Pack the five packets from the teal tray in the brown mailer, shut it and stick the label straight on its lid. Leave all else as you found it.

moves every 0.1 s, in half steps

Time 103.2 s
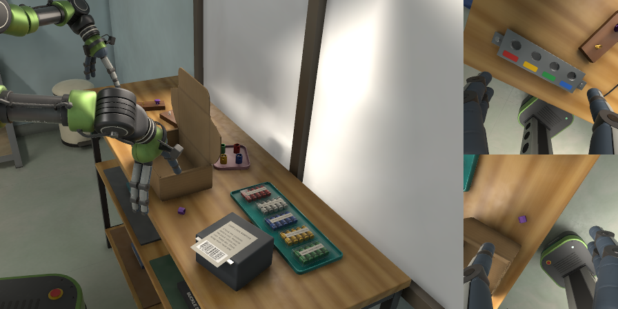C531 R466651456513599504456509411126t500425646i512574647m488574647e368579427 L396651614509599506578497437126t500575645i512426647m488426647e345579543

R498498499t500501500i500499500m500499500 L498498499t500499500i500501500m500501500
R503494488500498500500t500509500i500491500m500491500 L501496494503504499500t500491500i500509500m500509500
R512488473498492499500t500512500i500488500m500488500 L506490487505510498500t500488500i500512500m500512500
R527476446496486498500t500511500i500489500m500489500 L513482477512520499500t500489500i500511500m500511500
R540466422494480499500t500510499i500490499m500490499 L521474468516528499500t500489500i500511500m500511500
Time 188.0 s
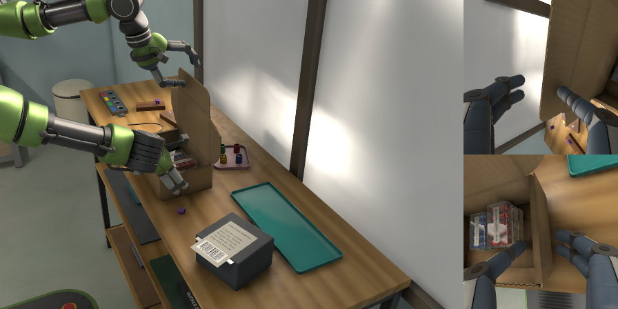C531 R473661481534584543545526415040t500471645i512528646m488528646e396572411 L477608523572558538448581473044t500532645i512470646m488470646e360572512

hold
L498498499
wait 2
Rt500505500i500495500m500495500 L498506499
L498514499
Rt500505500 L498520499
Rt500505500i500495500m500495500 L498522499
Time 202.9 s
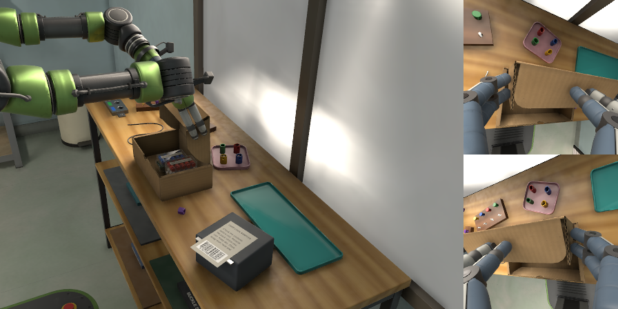C531 R481628498521586547541535416081t500450646i512548647m488548647e403573414 L466628527550586492547465419081t500550645i512451647m488451647e352573512

hold
hold
Lm500505500
Lt500499500
Rt500498499i500502500m500497500 Lt500501500i500498500m500503500
R497502501503500503500t500497499m500498500 L499500497t500502500m500502500
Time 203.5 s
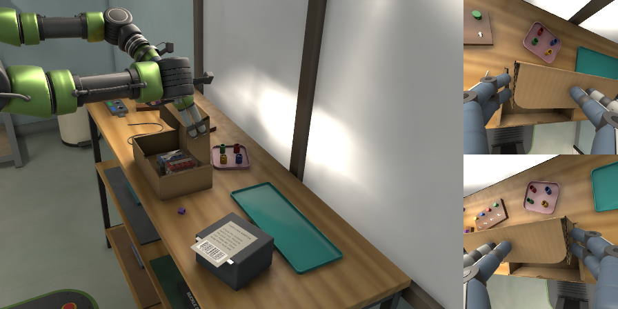C531 R481628498521586547541536416082t500450645i512549647m488548647e403573414 L466628527550586492547465419081t500550645i512451647m488452647e352573512

R496500498507500508500 L496502494502502501500m500501500
R496496494515500516500m500499500 L494504493502504501500t500502500
R498492490521504521500 L493504490504504502500t500502500m500501500
R504488491525512527500 L495504491
R510488492524522529500t500500501m500498501 Lm500501500
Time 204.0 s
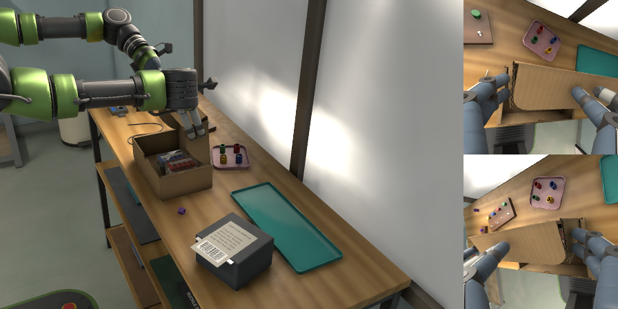C531 R481627498513582556534550420085t500448645i512550647m488550646e404573415 L465629526550586492545466418085t500552645i512450647m488450647e351573512

R517490492518532528500t500501501
R520492496512538527500
R521494498504540526500t500501500m500497500
R520496500497542525500
R518502504485536524500 Lt500500501
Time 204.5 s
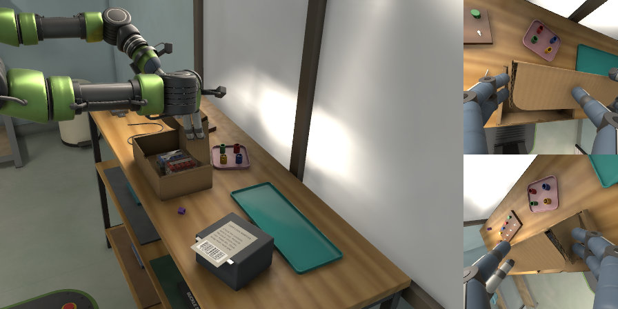C531 R485626497512581557503557418085t500449646i512550647m488552647e403573414 L465629526550586492545466418086t500552645i512450647m488449647e351573511

R516506507472528522500m500496500
R510510511464514521500
R507510514459500517500
R498512514459488512500m500496500
R494512513459480508500 L499504497501502503500t500497500i500503500m500504500
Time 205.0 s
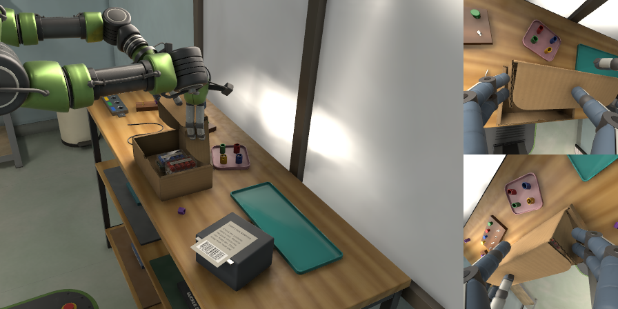C531 R486629499504594534493535406085t500449646i512550647m488551647e409573418 L465629526550586492545466418086t500553646i512450647m488449647e351573512

R485512504474482499500 L491508491502506501500t500492500i500506500m500506500
R475510493493486490500m500496500 L480514486504510500500t500489500i500508500m500509500
R464510483509490484500 L469520481508512497500t500492500i500506500m500507500
R459510479517492481500 L462524478509512495500
R460514477520492481500 L459528479512512492500t500495500
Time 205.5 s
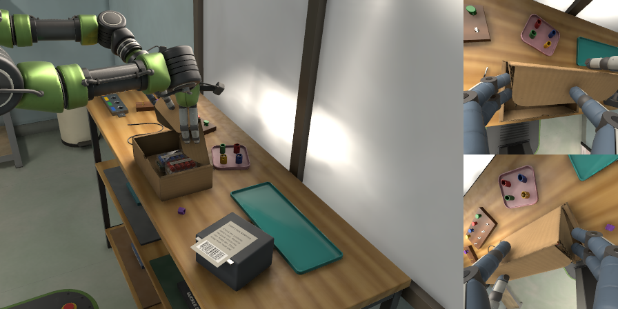C531 R481631497508594533504532405084t500449646i512550647m488550646e407573416 L461631523552585491539467414079t500549645i512452647m488454647e348573510

R462516478522492481500 L461534480513512491500t500497500i500503500m500502500
R463520479522490481500 L464536482514512489500m500501500
R465522480522490481500m500498500 L466538482516510490500t500499500i500502500m500499500
R469522481519490482500 L472538485516510490500
R472522485516492485500 L475536487515508491500i500501500
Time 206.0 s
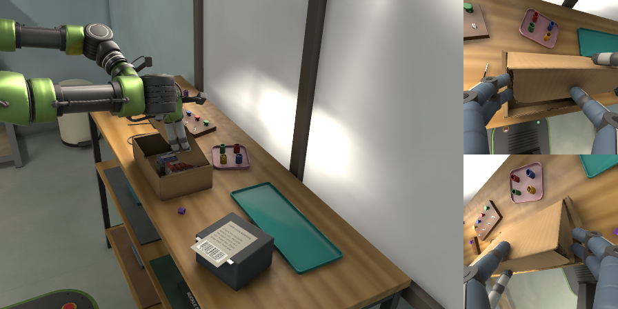C531 R475635494517587546515544412084t500448646i512550647m488550646e397572410 L454637520558582494530472409079t500550645i512453646m488455647e341572507

R479516488511494490500 L484526491512506492500t500499501
R487510494 L492518494
R495504498503498497500m500498501
Rm500499501
hold
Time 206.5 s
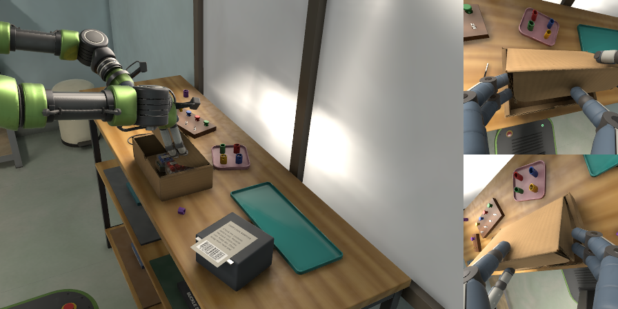C531 R473637493519584550519547414085t500448646i512550647m488551647e394572409 L452639519560580496527475407081t500551645i512452646m488454647e338572506

R498500499m500498500
Rt500498500i500502500m500499500 Lt500498500
R494506499501496498500t500497500m500501500 L500508496504500500500t500499500i500501500m500499500
R488512497502492495500i500502500 L498518490508500497500t500501500i500499500m500496500
R481520494502488492500 L491528487513500495500t500502500i500497500m500494500
R476524489500486491500t500499500 L486536487517498492500t500503500i500497500
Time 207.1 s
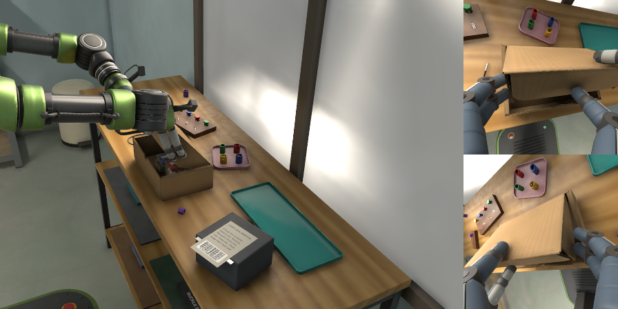C531 R471639492519584551524547415089t500446646i512552647m488553647e394572409 L451642518561579499527478406086t500552645i512448646m488449647e337571506

R475520487489486491500m500499500 L483534488521496492500
R477512487476488491500 L483530488524492496500i500500501
R481502489462492487500 L485522489528488497500
R484496491456494486500 L487514490529486500500
R485494493453494483500t500502500i500499500 L487512490531486503500
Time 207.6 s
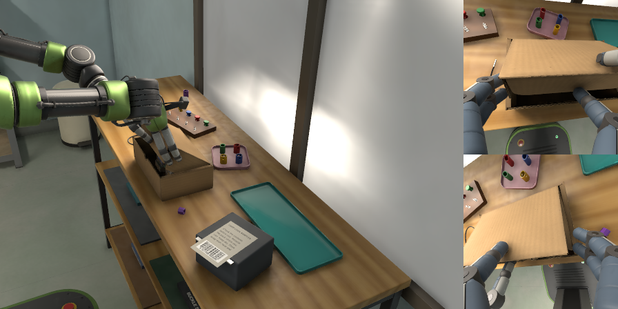C531 R467641490523591535533527410090t500445646i512552647m488552647e392572407 L448647516562577516532494406091t500555645i512446647m488447646e331570507

R487492494451494482500t500501500i500501500 L489510491531486503500t500499501
R486494496454494481500 L492510490531486505500
R488496497456496480500 L493512490529486504500
R488502497462496483500t500502500 L493510490524488505500
R486508496472498485500m500501500 L492508490518490504500m500502500
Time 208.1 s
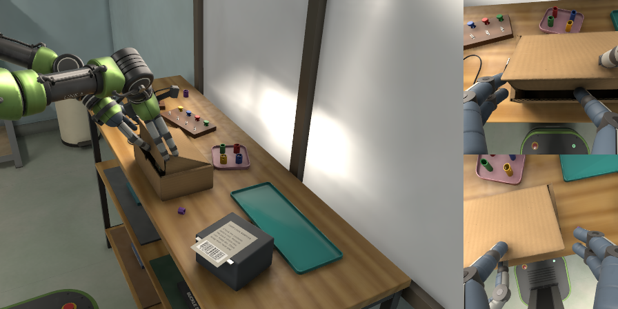C531 R465640489534594509537495407091t500444645i512553647m488552647e395572405 L445650515557574536540513409091t500556646i512447647m488447646e328570512

R487516494481498489500t500503500 L487504490t500494500i500504500m500505500
R485524493t500504500 L484500491506496501500t500489500i500507500m500508500
R486528492495498496500 L480496491i500508500
R487530490 L477494494t500491500i500507500m500506500
R489532491499498497500t500503501 L470490497i500507500m500505500
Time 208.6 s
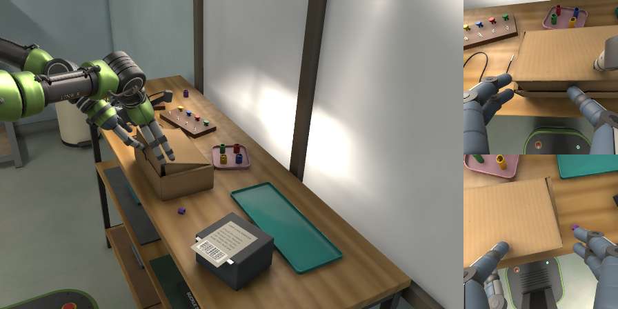C531 R463645487538593504537489408089t500446645i512553647m488553647e395572404 L442649513556573540542517411073t500545646i512454647m488456646e326569515

R490532493 L464490501t500503500i500501500m500498500
R492530494 L461486504t500509500i500493500m500491500
R492530494501500498500 L457482507t500509500
R494528495 L458480510
R493528497501500498500 L460480510
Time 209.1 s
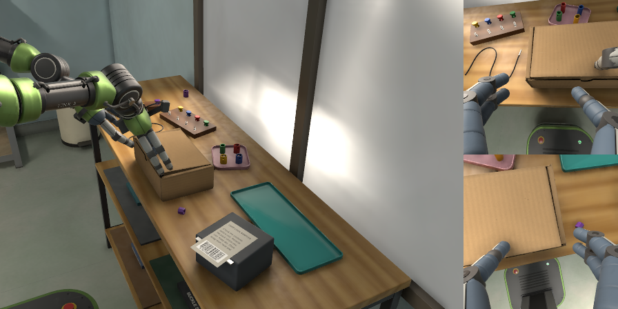C531 R461651487539592504537489408088t500448646i512553647m488553647e395572403 L434646514556573540542517411087t500553646i512448647m488448647e319567516

R496522498t500501500 L470484508
hold
Rt500499500
hold
hold
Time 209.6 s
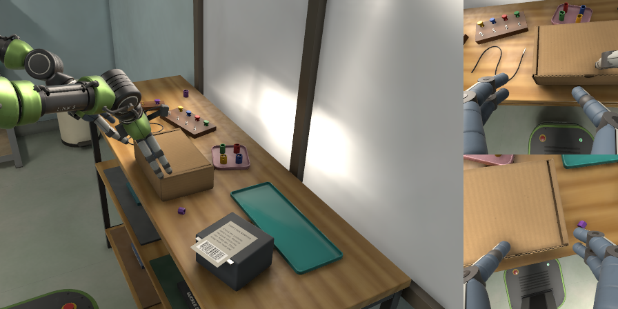C531 R461653487539592504537489408087t500448646i512553647m488553647e395572404 L431645515556573540542517411088t500553646i512448647m488448646e315565515

R502482496499498497500t500501500i500499500m500499500 L509498509496496505500t500499500i500501500m500502500
R504466491497496497500t500510500i500490500m500491500 L524498520491492509500t500491500i500509500m500510500
R519458473495488491500t500511500i500488500m500489500 L544496533484484517500t500489500i500511500m500512500
R532462455493478486500t500511500i500488500m500489500 L560496543477480520500t500489500i500511500m500512500
R545474435491468481500t500511500i500488500m500489500 L573494553473476525500t500488500i500511500m500512500
